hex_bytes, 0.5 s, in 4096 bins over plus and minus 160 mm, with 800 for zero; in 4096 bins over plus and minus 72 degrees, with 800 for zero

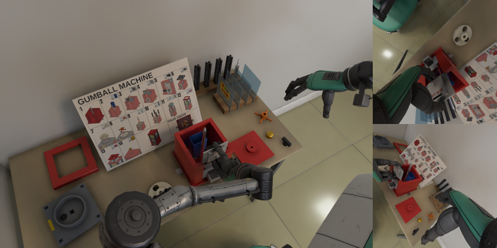R 358 607 475, -1 100 0, -82 -1 58, 96, tips 15 -12 123, 21 106 124, 4 106 125, -13 107 122, -28 104 102. L 100 739 382, -41 19 89, -8 -98 17, 63, tips 15 -8 124, 24 -86 126, 6 -86 125, -10 -43 56, -22 -42 51. Base. Camera 925, 1 83 56, 100 -1 0

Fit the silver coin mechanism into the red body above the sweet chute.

8008008008008008000008008008008008008008008008008008008008008008007FC7BE80D8008008007EE800800800800800800800800800800800800800800800800800800
